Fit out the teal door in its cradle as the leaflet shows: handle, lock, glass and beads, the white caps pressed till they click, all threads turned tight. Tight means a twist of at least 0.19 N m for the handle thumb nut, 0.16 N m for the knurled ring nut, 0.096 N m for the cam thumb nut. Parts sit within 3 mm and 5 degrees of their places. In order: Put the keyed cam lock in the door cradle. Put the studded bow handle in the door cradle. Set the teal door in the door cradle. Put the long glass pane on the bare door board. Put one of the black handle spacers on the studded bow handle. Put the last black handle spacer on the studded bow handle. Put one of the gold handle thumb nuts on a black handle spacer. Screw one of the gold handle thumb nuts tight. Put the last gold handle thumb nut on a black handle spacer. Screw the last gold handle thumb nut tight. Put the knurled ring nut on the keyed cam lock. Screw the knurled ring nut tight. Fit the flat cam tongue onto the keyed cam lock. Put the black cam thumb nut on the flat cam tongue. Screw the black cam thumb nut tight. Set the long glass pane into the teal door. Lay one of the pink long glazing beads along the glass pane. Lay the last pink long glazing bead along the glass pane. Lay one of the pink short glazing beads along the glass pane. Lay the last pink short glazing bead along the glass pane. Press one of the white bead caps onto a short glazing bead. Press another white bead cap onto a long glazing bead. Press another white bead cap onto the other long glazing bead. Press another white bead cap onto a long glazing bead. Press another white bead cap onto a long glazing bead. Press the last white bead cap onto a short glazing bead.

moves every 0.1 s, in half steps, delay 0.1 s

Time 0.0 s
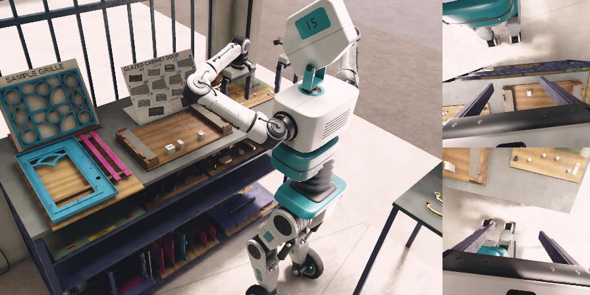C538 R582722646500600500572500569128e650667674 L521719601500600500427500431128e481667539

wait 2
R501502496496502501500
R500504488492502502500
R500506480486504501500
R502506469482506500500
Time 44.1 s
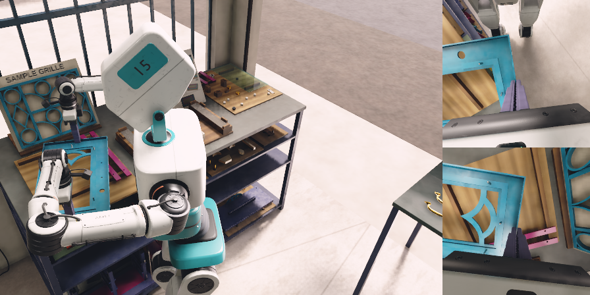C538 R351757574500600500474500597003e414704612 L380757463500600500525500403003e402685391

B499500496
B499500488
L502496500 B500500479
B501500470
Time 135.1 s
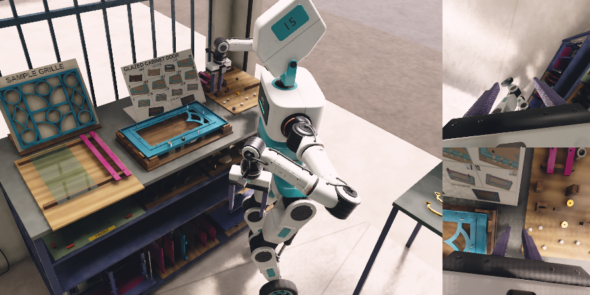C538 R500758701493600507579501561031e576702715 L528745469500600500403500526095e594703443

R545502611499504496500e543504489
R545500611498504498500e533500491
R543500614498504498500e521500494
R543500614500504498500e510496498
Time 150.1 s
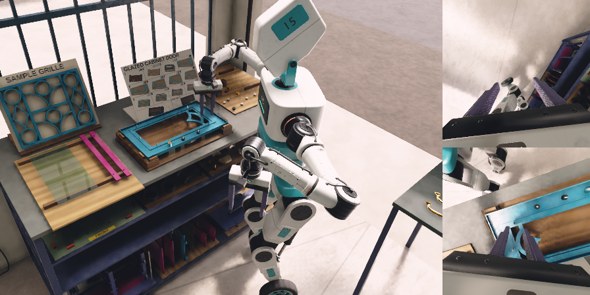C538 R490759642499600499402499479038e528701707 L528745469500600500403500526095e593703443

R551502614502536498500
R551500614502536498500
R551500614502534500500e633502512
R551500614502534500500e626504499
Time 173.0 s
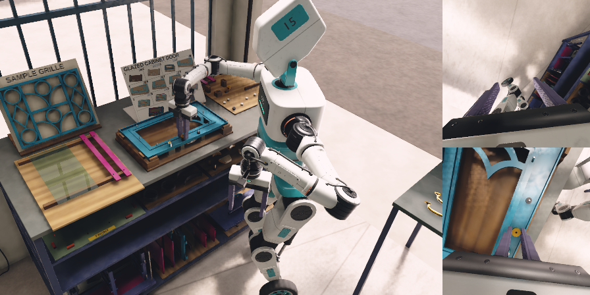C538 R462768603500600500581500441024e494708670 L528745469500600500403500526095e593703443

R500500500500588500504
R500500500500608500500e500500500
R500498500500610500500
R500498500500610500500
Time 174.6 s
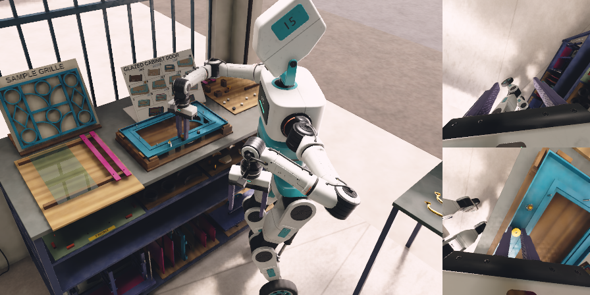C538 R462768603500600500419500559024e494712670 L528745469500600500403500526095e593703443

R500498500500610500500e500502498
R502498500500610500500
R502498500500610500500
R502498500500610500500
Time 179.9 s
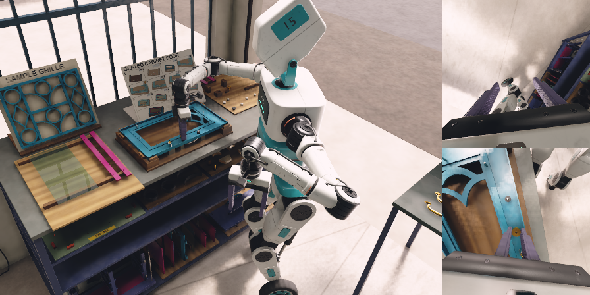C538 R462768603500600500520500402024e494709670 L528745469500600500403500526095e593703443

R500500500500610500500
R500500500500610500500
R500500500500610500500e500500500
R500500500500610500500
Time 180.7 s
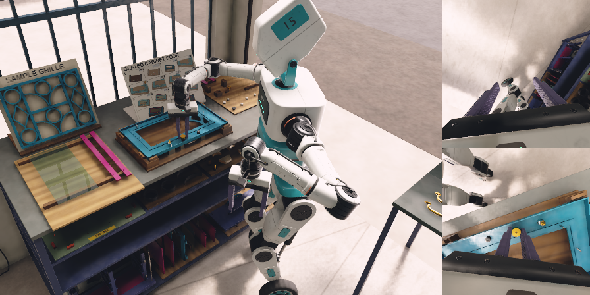C538 R462768603500600500401500489024e494711670 L528745469500600500403500526095e593703443

R500500500500612500500
R500500500500610500500
R500500500500610500500
R500500500500610500500e500502498
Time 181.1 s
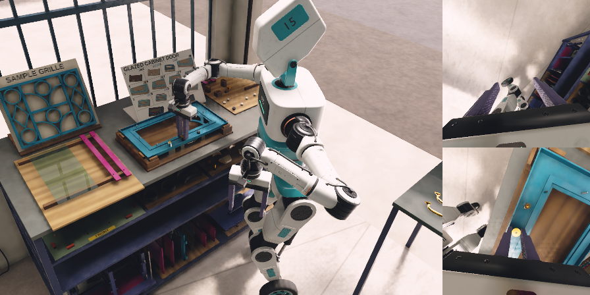C538 R462768603500600500425500566024e494713670 L528745469500600500403500526095e593703443

R500500500500610500500
R502500500500610500500
R502500500500610500500
R500500500500610500500
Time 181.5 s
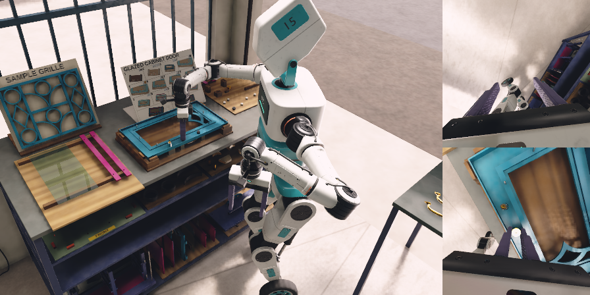C538 R462768603499600500498500600024e494714669 L528745469500600500403500526095e593703443

R500500500500610498500e500504498
R500500500500610500500
R500500500500610500500
R500500500500610500510
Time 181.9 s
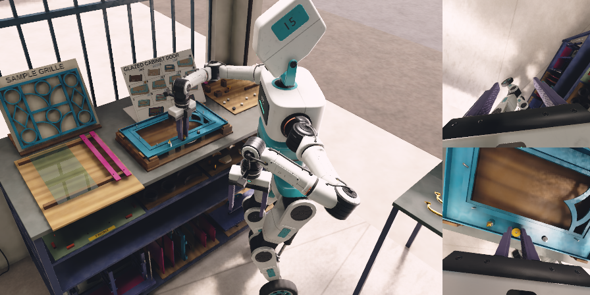C538 R462768603500600500573500569024e494715669 L528745469500600500403500526095e593703443

R500500500500612500508
R500500500500604500500e499502496
R502500500500564500500
R500498500500522500500
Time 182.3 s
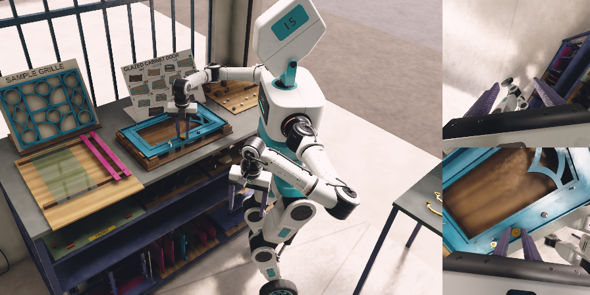C538 R462768603500600500600500494034e494718668 L528745469500600500403500526095e593703443

R500500500
hold
hold
hold
R500500500500456500500
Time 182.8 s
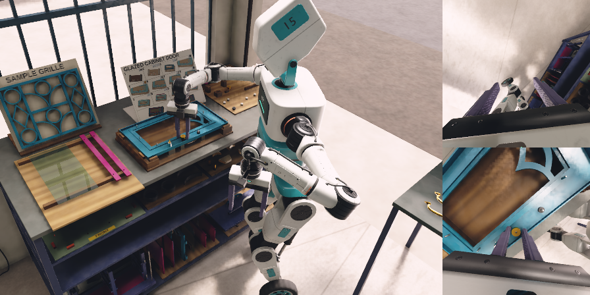C538 R462768603500600500599500484032e494717668 L528745469500600500403500526095e593703443

R500500500500410500500
R500500500500394500500
R500500500500392500500
R500500500500392500500
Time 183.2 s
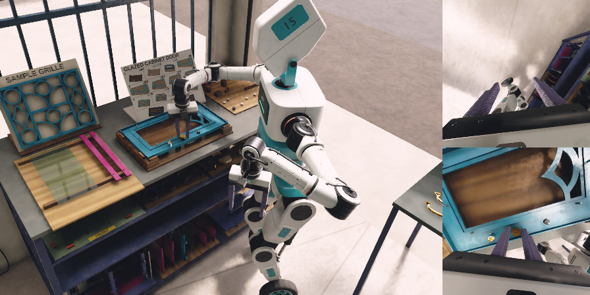C538 R462768602500600500593500536032e494717668 L528745469500600500403500526095e593703443

R500500500500392498500e499486504
R500500500500392498500
R500500502500394500500
R500500500500394500500
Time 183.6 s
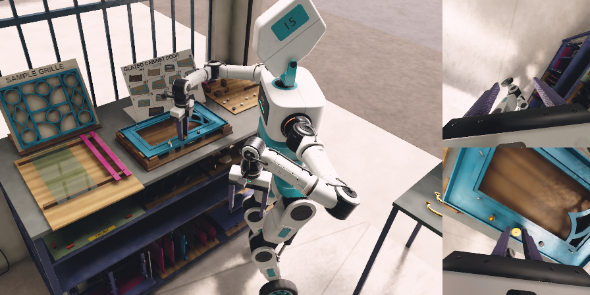C538 R462768603500600500537500593032e494714669 L528745469500600500403500526095e593703443

R500500500500392500500
R500500500500392500500
R500500500500392500500e498486500
R500500500500392500500
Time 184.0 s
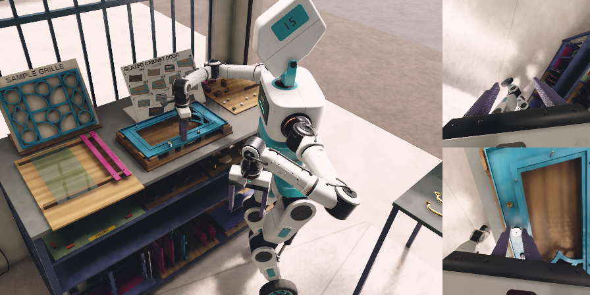C538 R462768603500600500458500591032e494714669 L528745469500600500403500526095e593703443

R500500500500394500500
R500500500500394500500
R500498500500392500500
R500498500500392500500
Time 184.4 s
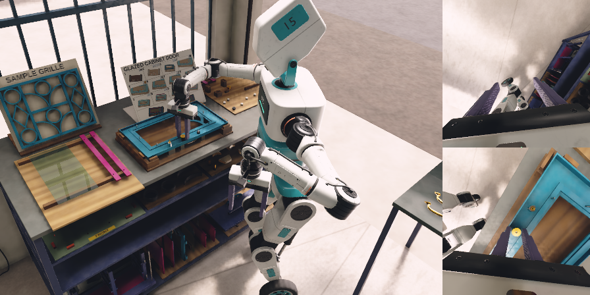C538 R462768603500600500406500533032e494712670 L528745469500600500403500526095e593703443

R500500500500392500500e501492504
R500502500500392500500
R500500500500392500500
R500500500500394500500
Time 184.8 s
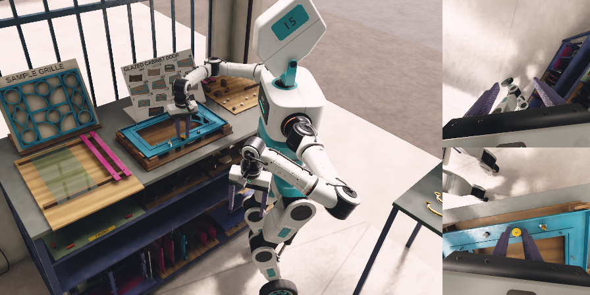C538 R462768603500600500412500453032e494711670 L528745469500600500403500526095e593703443

R500500500500394500500e501492504
R500500500500392500500
R500498500500392500487
R500500500500392500500
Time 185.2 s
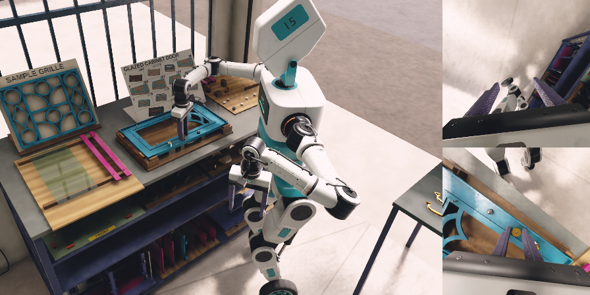C538 R462768603500600500473500404032e494709670 L528745469500600500403500526095e593703443

R500500500500400500500
R500500500500438500500
R500500500500486498500
R500502500500542498500e500494502
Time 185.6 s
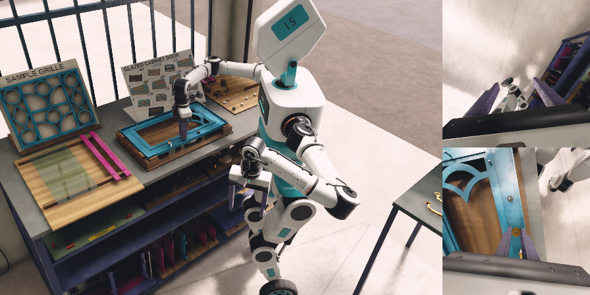C538 R462768603499600500538501408023e494709670 L528745469500600500403500526095e593703443

R500502500500586500500
R500502500500606502495
R500500500500608500500
R500500500500608500500
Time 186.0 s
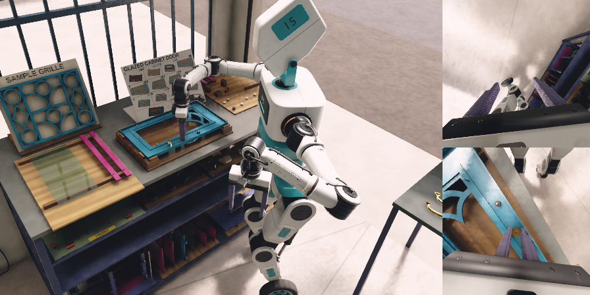C538 R462768603500600500487500401022e494709670 L528745469500600500403500526095e593703443

R500500500500608500500
R500500500500608500500e500500500
R500500500500608500500
R500500500500608500500
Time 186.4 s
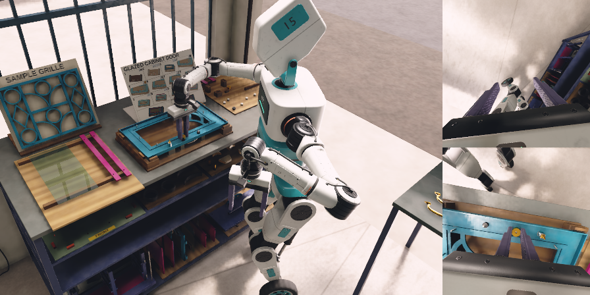C538 R462768602500600500419500441022e494710670 L528745469500600500403500526095e593703443

R500500500500608500500
R500500500500610500500
R500500500500610500500e500502500
R500500500500608500500
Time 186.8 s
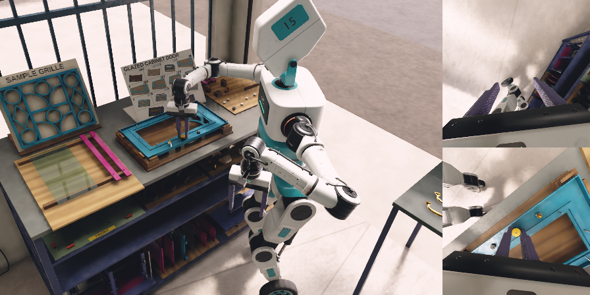C538 R462768603500600500402500519022e494712670 L528745469500600500403500526095e593703443

R500500500500608500500
R500500500500608500500
R500500500500608500500
R500500500500608500500e500502498
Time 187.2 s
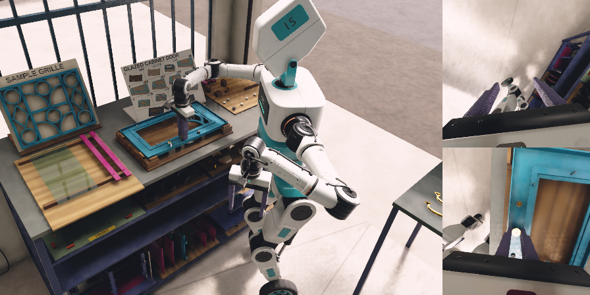C538 R462768603500600500447500585022e494713670 L528745469500600500403500526095e593703443

R500500500500610500500
R502500500500610500500
R502500500500610500500
R500500498500610500500
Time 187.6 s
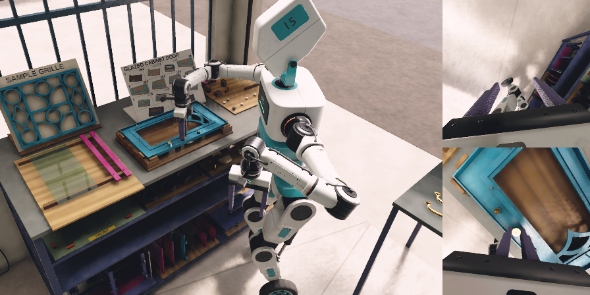C538 R462768603500600500524500597023e494714669 L528745469500600500403500526095e593703443

R500500498500604500500e500504498
R500500498500566500500
R498500500
hold
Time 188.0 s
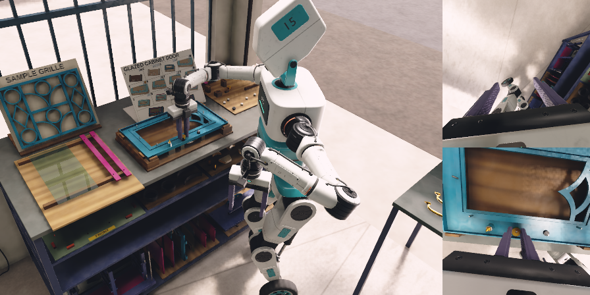C538 R462768603500600500580500560023e494715669 L528745469500600500403500526095e593703443

hold
hold
R498500500500530500500
R498500500500554500500
R500500500500542500500
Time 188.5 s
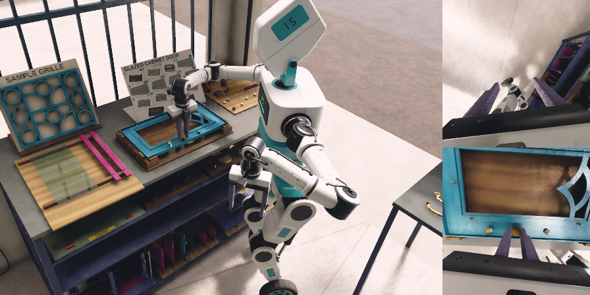C538 R462768603500600500585500552023e494716669 L528745469500600500403500526095e593703443

hold
hold
hold
hold
R500500500500530502500
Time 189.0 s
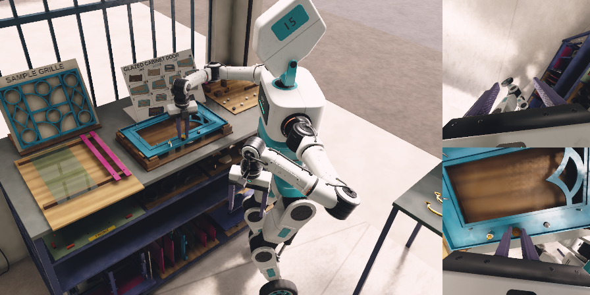C538 R462768603500600500593499536024e494716668 L528745469500600500403500526095e593703443

R500500500500556502500
R500500498500564500500
R500500498500560500500
R500500500500538500500
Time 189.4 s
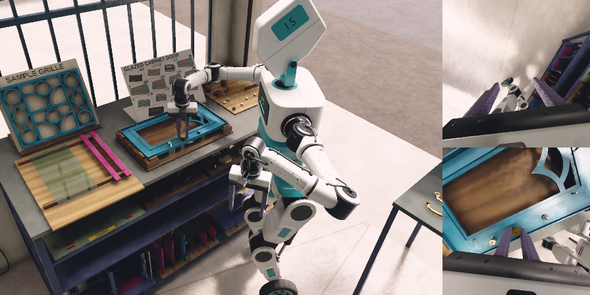C538 R462768603500600500600500505024e494717668 L528745469500600500403500526095e593703443

R500500500500514500500
hold
hold
R500500500500500500513
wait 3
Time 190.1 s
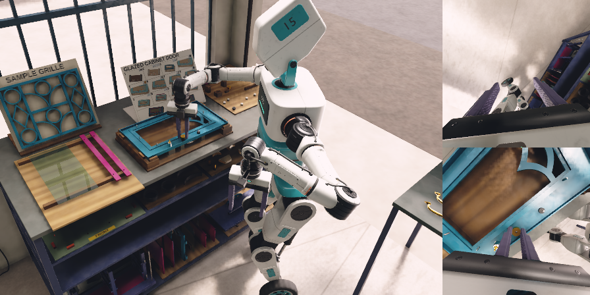C538 R462768603500600500599500487022e494718668 L528745469500600500403500526095e593703443

hold
hold
R500496500500498500503
R501476506500496500500e500476510
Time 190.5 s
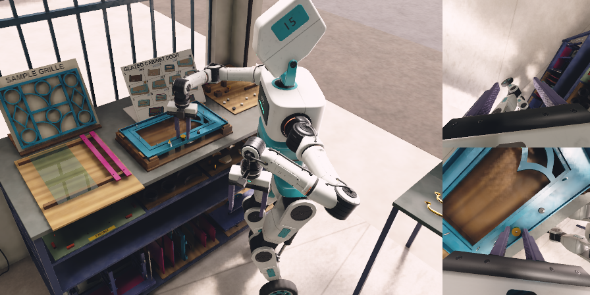C538 R462768603500600500599500487035e494718668 L528745469500600500403500526095e593703443

R505456517500492500500e503454526
R520458549500484500500e520450557
R533472583500476500500e538462580
R540486606500472498500e561476600
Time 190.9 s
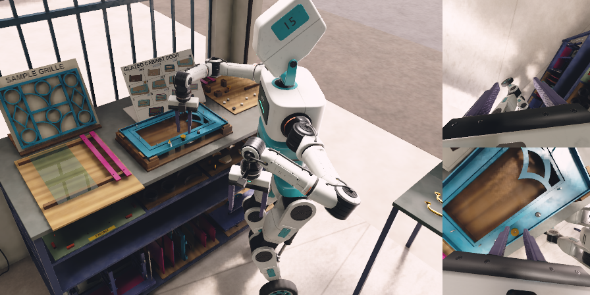C538 R464761608500600500600501494038e496710674 L528745469500600500403500526095e593703443

R543496614500470498500
R546500617500470498500
R546502619500470498500
R546502619502470498500
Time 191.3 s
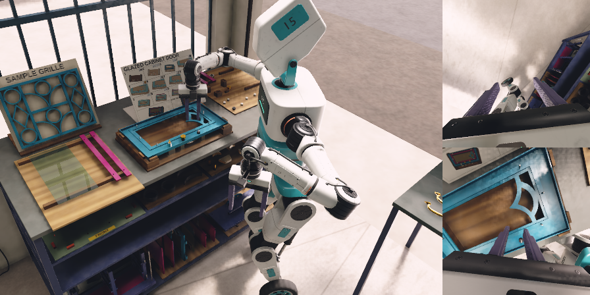C538 R473759632499600499599501516038e511707695 L528745469500600500403500526095e593703443

R546500619502470500500
R544500620502470500500
R546502617502470498500
R546502617500470498500
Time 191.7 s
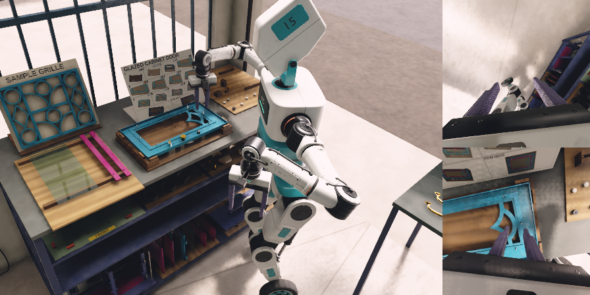C538 R483759658499600500593501538038e535704711 L528745469500600500403500526095e593703443

R544500618500470500500
R544498618502470500500
R544500618502470500500
R544502618502470500500
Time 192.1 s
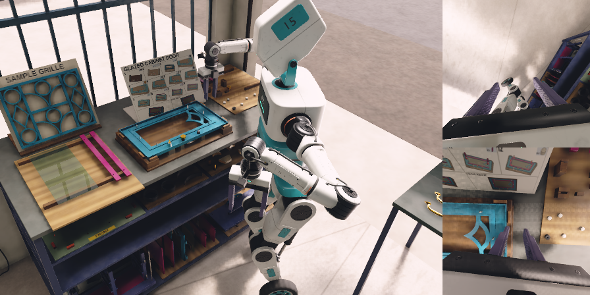C538 R492759683499600499582501558038e560699716 L528745469500600500403500526095e593703443

R546502617502470500500e576484493
R544500618502470500500e564492491
R544500618502470500500
R544500618502468500500
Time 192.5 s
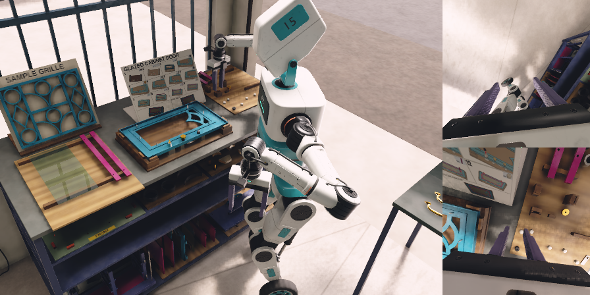C538 R502759709499600499567501574038e578695715 L528745469500600500403500526095e593703443

R544504616502468500500
R543520612502468500500
R539540604502468500500
R531558586502472500500
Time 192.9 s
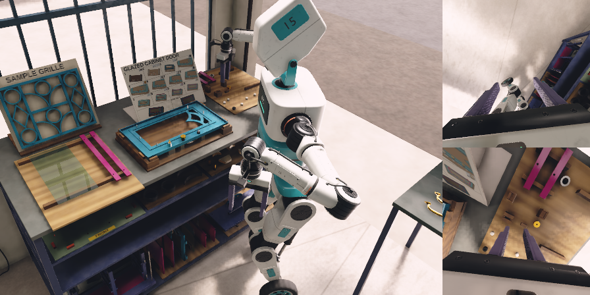C538 R512761734499600499547501588038e584693713 L528745469500600500403500526095e593703443

R523568563502476500500e491514504
R514560538502484500500
R504544518502492500500
R501524504
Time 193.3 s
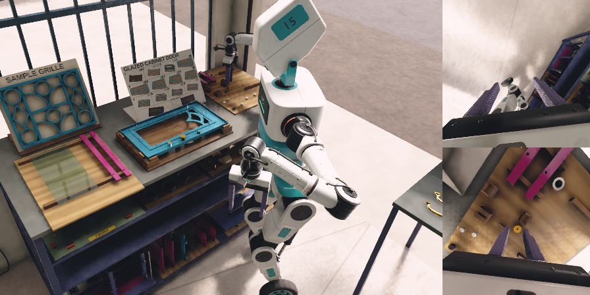C538 R517774749500600498532502595038e583695714 L528745469500600500403500526095e593703443

R500508500
hold
hold
hold
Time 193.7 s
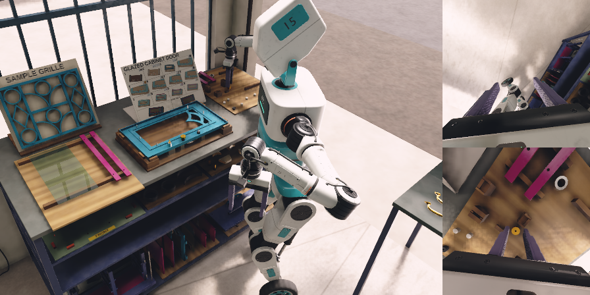C538 R518777750500600499530501595038e582695714 L528745469500600500403500526095e593703443

R502514500502500500500
R504526497502500502461
R502520498
R500508498500500500500
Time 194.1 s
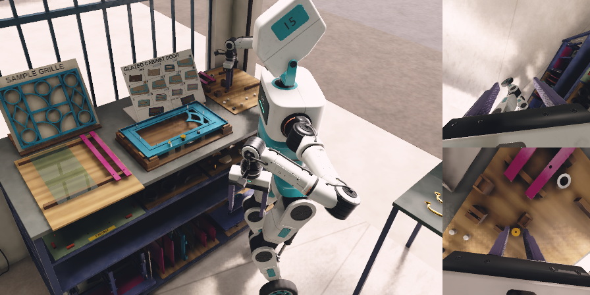C538 R518781749500600500531500595038e582695714 L528745469500600500403500526095e593703443

hold
R500500500
hold
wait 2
R499476494500490500500
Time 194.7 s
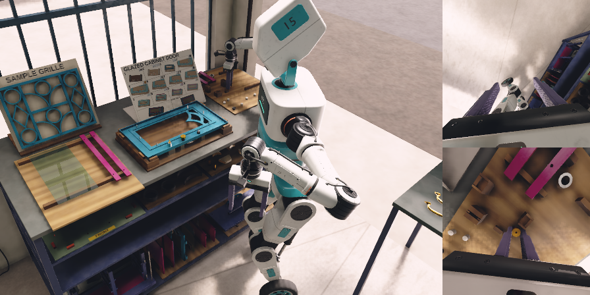C538 R518781749500600500531500595023e582695714 L528745469500600500403500526095e593703443

R496452489500474500500
R493434477500452500500
R491424463500432500500
R486426452500420500500
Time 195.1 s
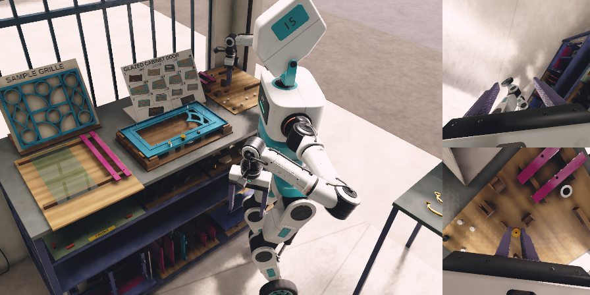C538 R517772746499600500511500599023e584694713 L528745469500600500403500526095e593703443

R482436440500414500500e506504499
R479460425500412498500
R474482411500412498500
R473496404498412498500
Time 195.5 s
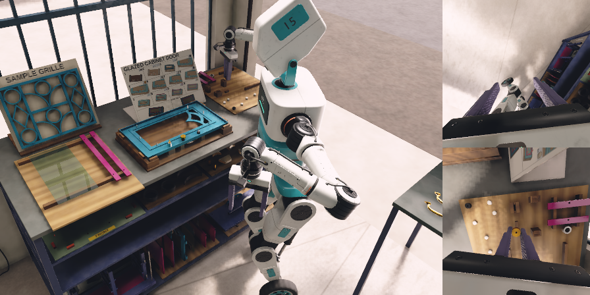C538 R513759733499600501450499586023e586694713 L528745469500600500403500526095e593703443

R472500402498412498500
R470500400498412500500
R470500400498412500500e465514509
R470500400498412500500e459516510
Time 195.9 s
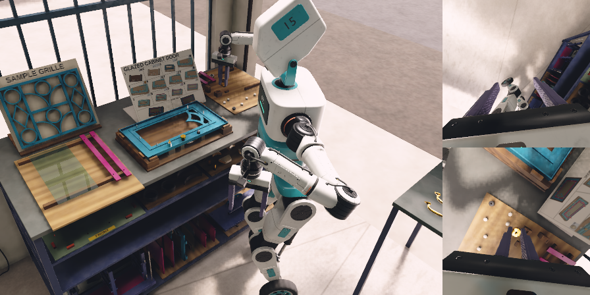C538 R507758712500600501407499536023e583694714 L528745469500600500403500526095e593703443

R472500402498412500500e447514509
R472500402498412498500
R472500400500412498500
R472500400500412500500
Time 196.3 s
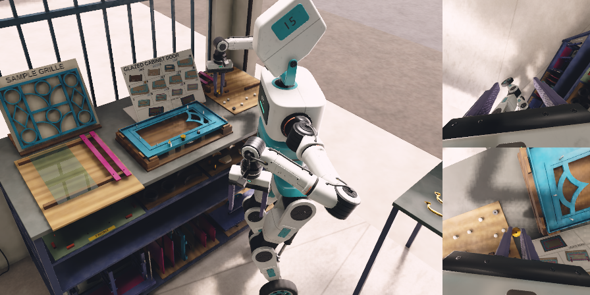C538 R501758690500600500405500470023e571697716 L528745469500600500403500526095e593703443

R470500402498412500500
R470500402498412500500
R472500402498414500500
R472500402498414500500
